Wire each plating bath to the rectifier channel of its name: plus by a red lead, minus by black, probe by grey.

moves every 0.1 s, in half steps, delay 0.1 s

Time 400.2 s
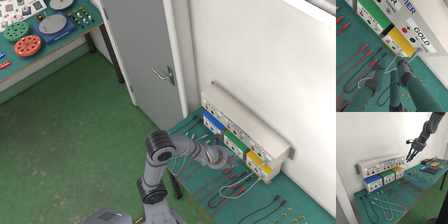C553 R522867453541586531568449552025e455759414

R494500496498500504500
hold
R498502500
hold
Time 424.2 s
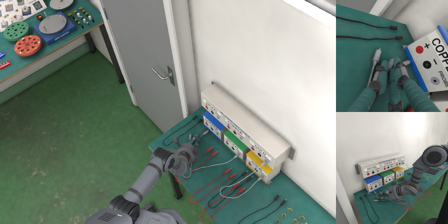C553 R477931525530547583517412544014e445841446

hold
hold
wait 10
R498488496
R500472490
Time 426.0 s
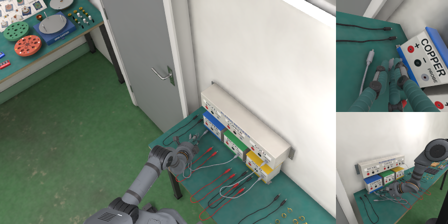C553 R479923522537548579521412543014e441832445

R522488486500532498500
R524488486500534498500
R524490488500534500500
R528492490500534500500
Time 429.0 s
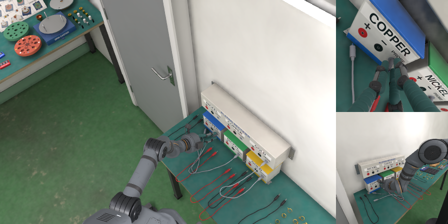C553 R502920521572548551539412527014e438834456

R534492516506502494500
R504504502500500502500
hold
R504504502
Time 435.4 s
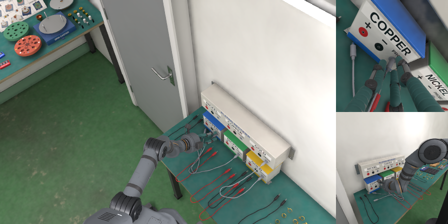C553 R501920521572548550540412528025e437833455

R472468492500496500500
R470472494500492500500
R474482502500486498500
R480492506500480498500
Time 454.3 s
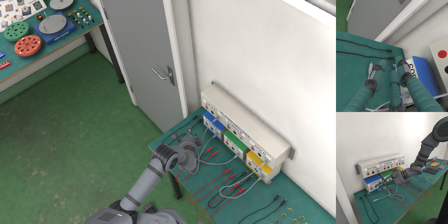C553 R471904520502548588502412548025e451815434

R484546500502468500500
R488554498500472500500
R500558498500478500500
R516558502500488500500
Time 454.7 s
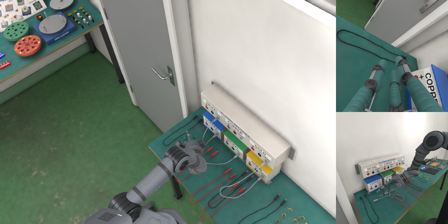C553 R468917520481547586491412546025e464829438

R520552506500496500500
R510540512
R504526510e496530504
R502510506e492512498
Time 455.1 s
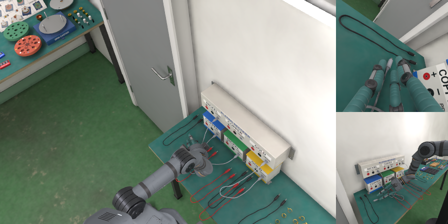C553 R471926522479547586490412546025e467838440

Re496504498
hold
hold
hold
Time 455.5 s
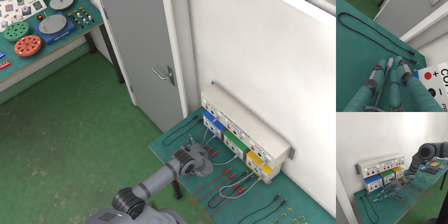C553 R471926522479547586490412546025e466839440

R500500502500500500503
R500506516
R502514530
R500522528
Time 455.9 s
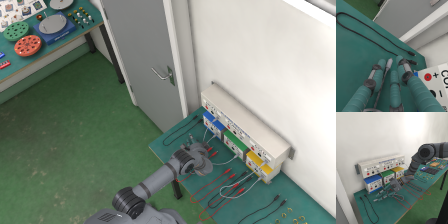C553 R471928525479547586490412546028e466841442

R500524516500500500493
R500518504
R502508500500500500472
R498506502
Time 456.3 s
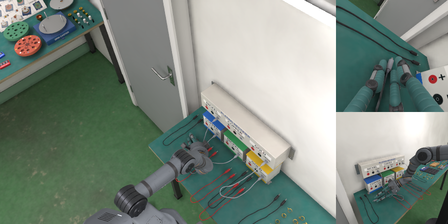C553 R471931527479547586490412546020e466844444

R496504504
hold
hold
hold
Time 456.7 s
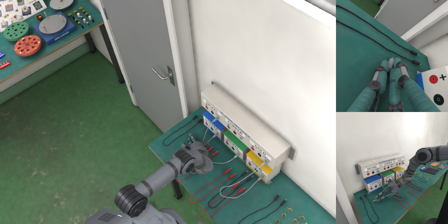C553 R471931527479547586490412546015e466845444

hold
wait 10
R494486496
R488468488
R478448480500504498500
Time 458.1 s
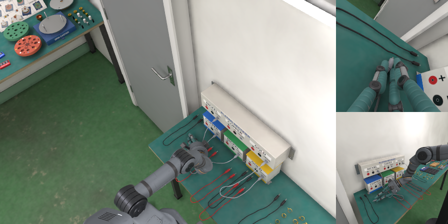C553 R470928526479547586490412546014e465841443

R468436472500508500500
R462428470500514500500
R466422470500520500500
R484418474500526500500e438416459
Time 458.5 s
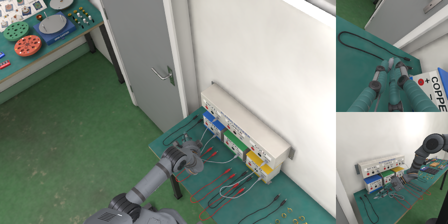C553 R463913520489548587494412547015e455824437

R508418480500530500500e446424460
R526424486500532500500
R538432490500536500500
R544442488500536500500
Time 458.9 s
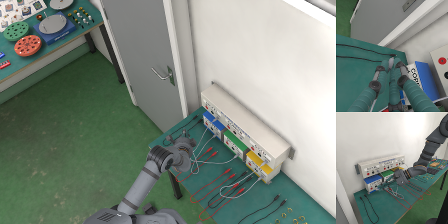C553 R466898516507548588504412548015e447811431

R546448486500536500500
R550456480500536500500
R550462476500536498500
R552470470500536498500
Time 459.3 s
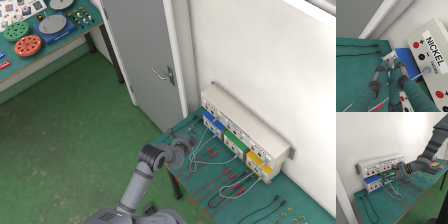C553 R477886512532548582518412544015e439799426

R552478466500536500500
R554486462500536500500
R556490460500538498500
R562492461500536498500
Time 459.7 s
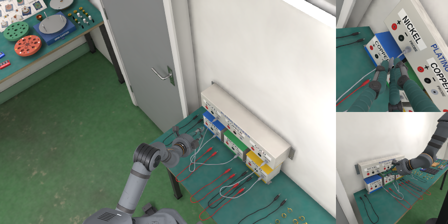C553 R489882503553548570529412538015e436796426

R570492463500536500500
R580496459500536500500
R584500453500534498500
R584504451500528498500
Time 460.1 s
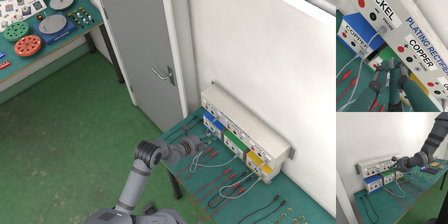C553 R506882494570548554538412529015e438796428

R584504453500522500500
R574504465500512500500
R560506477500506500500
R542506490
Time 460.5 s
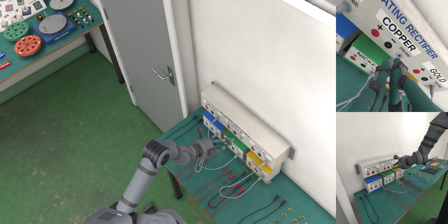C553 R522883487575548546541412525014e446797428

R528504498
R514502502
hold
hold
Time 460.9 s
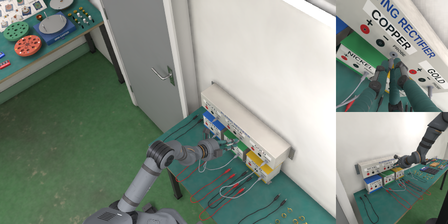C553 R526883486575548545541412524014e449799428

R498500500
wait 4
R504500504
R506500506
R508502506
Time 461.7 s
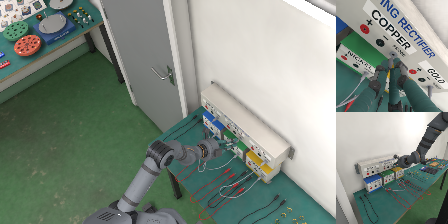C553 R526883487575548545541412524014e449799429

R508500506
R510498508
R510498508
R510498506
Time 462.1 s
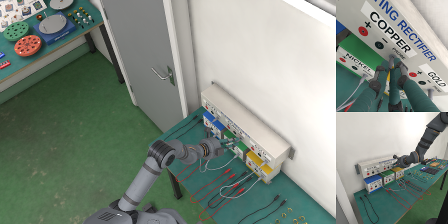C553 R528883488575548545541412525014e450799429

R514498508502498498500
R518496510504498496500
R520496510
R522494512502502494500
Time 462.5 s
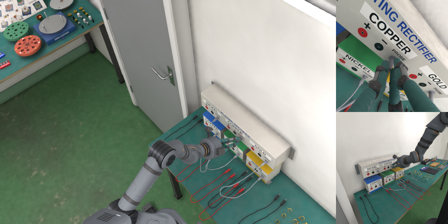C553 R528884489575548547541412524014e451800429

R526494514
R526492512504500494500
R502500500502500498500
R502500500
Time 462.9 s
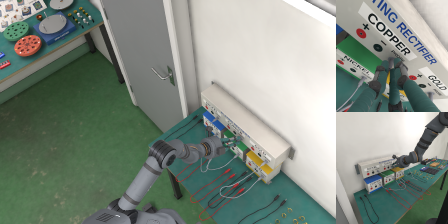C553 R529883489575547547540412524014e451800430

hold
hold
hold
hold
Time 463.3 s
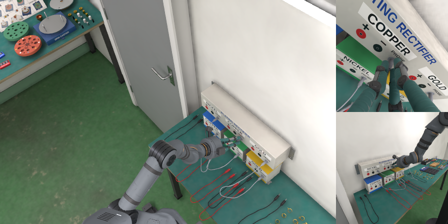C553 R529883489575546546540411524014e451801430

R500498498502500498500
R498498496
hold
hold
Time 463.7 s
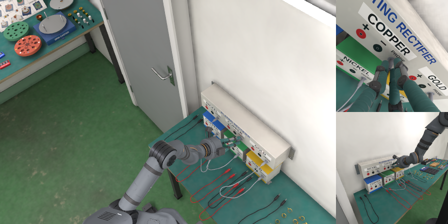C553 R529883489576545547539411523014e451801429

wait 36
R498498496
hold
hold
hold
hold
hold
hold
hold
hold
hold
hold
hold
hold
hold
hold
hold
hold
hold
hold
hold
hold
hold
hold
hold
hold
hold
hold
hold
hold
hold
hold
R500500498500500500500
hold
hold
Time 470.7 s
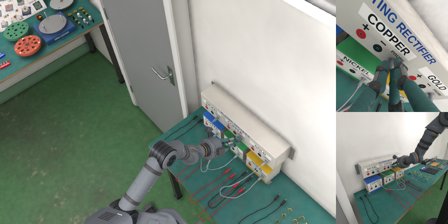C553 R529883489576545547539411523014e451801429

hold
R500500498500500500511
hold
R498500500
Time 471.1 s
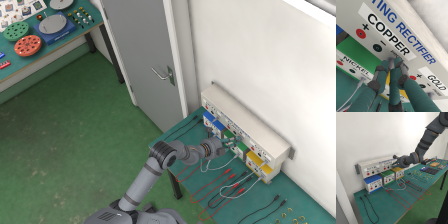C553 R529883489576545547539411523023e451801429

hold
hold
R494490496
R482478488498502502487
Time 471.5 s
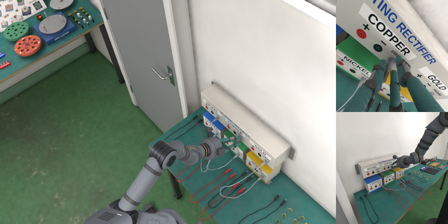C553 R528883489576545547539411523025e450800429

R462476482496500504500
R438484483498498502475
R420500485500492500500
R406522493500482500500e470494488
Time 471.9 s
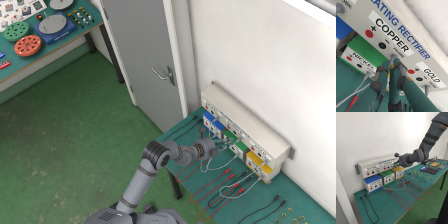C553 R516879485573547549540412526004e443794425

R404536505500482500500e470510502
R408544517500490500500e460524518
R412550531500496500500e454536538
R420556541e452548548
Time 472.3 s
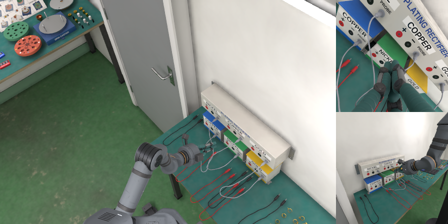C553 R495888488569547555537412529002e435798428

R434564549
R448570554
R462570550
R474566544
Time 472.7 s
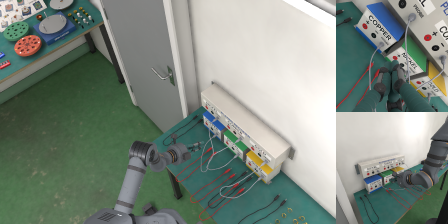C553 R483903499569547555537412529002e427813440

R484552534
R490540524
R496522514
hold
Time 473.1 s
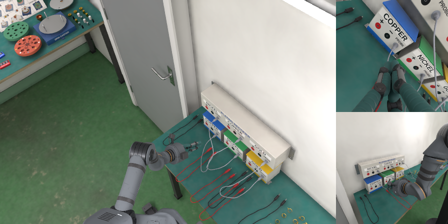C553 R481912505569547555537412529002e425822444

R500500500
R500500498
hold
R498510506
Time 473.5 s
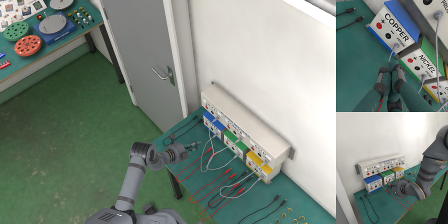C553 R481912505569547555537412529002e425822444

R496526514
R496542522
R496554526498498502500
R500552520
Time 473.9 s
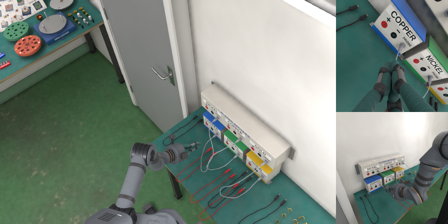C553 R480921509569548555537412530002e425830448

R506544510
R514528496
R518510484502498500510
R520500476500500500505
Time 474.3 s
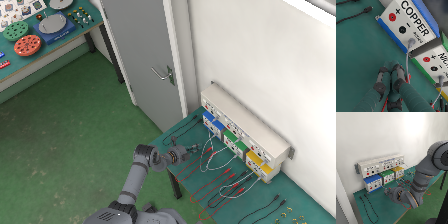C553 R483927509568548556537412530003e427837448

R520500472500500500523
R518500476
R516500482
R510500490
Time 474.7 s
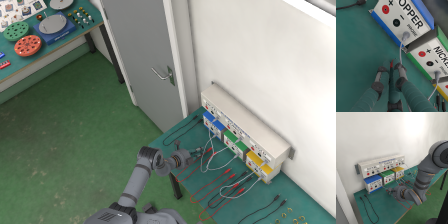C553 R487927503568548556537412530016e431836446

hold
hold
R502500502
R516502508
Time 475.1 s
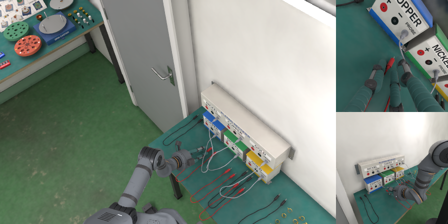C553 R488927503568547556537412530026e431836446

R528504512
R522514510
R510520506500500500495
R504518502
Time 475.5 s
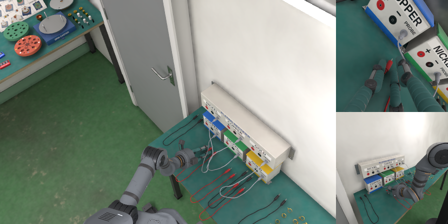C553 R492930505568548555537412530025e434839447

R500508502500500500475
R502504502
hold
hold
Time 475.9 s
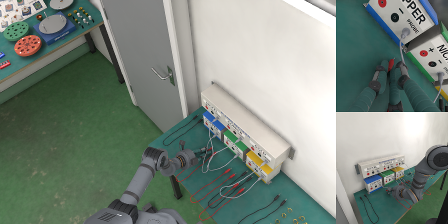C553 R492931506569547555537412529015e435840447

hold
hold
hold
hold
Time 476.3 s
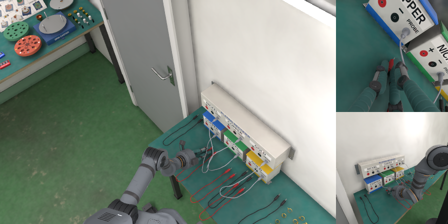C553 R492931506568547555537412529014e435840447

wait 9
R494484502
R482468506
R464460522
R448462538500502500500
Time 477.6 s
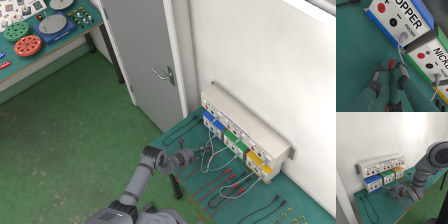C553 R490927506568548555538412530014e433837447

R448470550500504500500
R457476562500504500500
R475482574
R491484582500500500500
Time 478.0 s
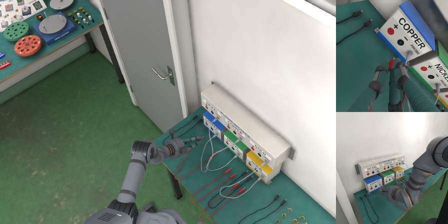C553 R479920521570548553538412529014e422833455

R509492576
R519502560
R522506538
R518506522
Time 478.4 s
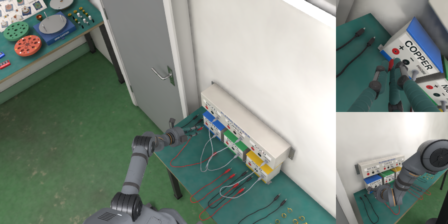C553 R482920534570548553538412529014e425836462

R512502510
hold
hold
hold
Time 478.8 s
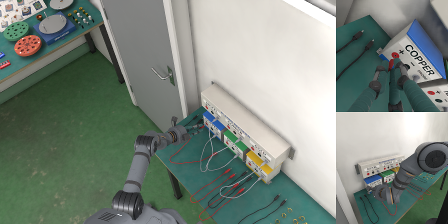C553 R483920536569548554538412529014e426837462

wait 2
R502500502
R504500504
R506502506
R508502506
R510500506
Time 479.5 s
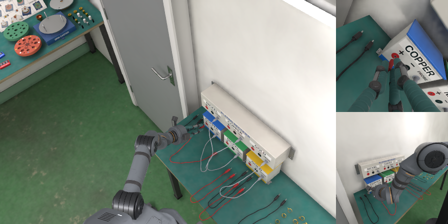C553 R484920537569548554538412529014e427837463

R510500506
R510500506
R510498506500500498500
R512498506
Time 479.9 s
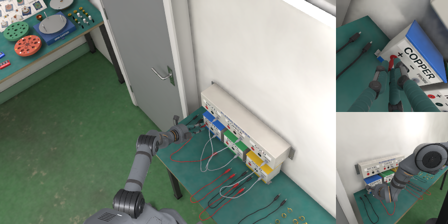C553 R486920538569548554538412529014e428838463

R514498508502500498500
R516496508
R518496508502502498500
R520496510
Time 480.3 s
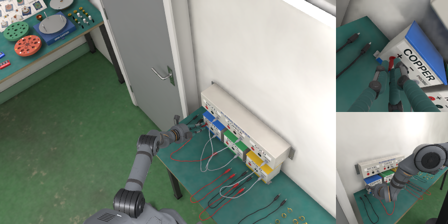C553 R487920538569547554538412529014e429838464

R522494510504502496500
R524494508
R528494510
R532492512504502496500
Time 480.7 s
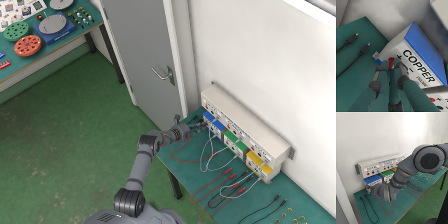C553 R488920539570547554538412528014e429839464

R536492514504502494500
R504504502500500500500
hold
R504504502
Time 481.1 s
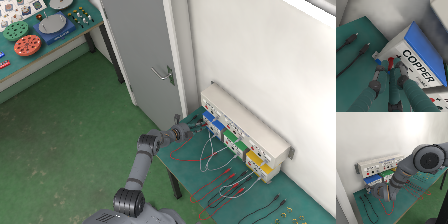C553 R488920539570547554538412528014e429839464

hold
hold
hold
R502502500
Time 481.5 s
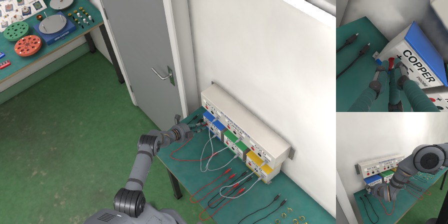C553 R488921539570547554538412528014e429839464

R500502498
hold
hold
hold
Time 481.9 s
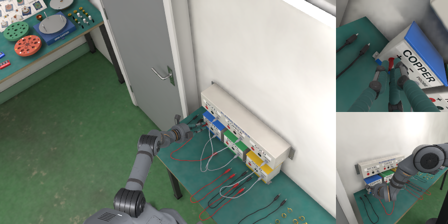C553 R488921539570547554537412528014e429839464

hold
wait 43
R498502498498500502511
hold
hold
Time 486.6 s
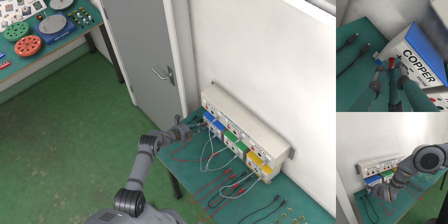C553 R488921539569548554538412529019e429839464

hold
R500496500
R496486494
R490474484500500500497
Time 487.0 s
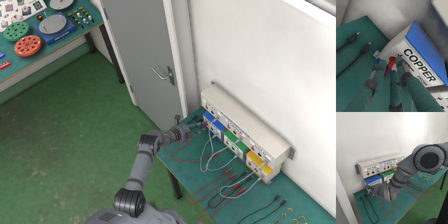C553 R488920538569548554538412529025e429837463

R488466470
R494468454500500500475
R507476436
R521484424500502500500
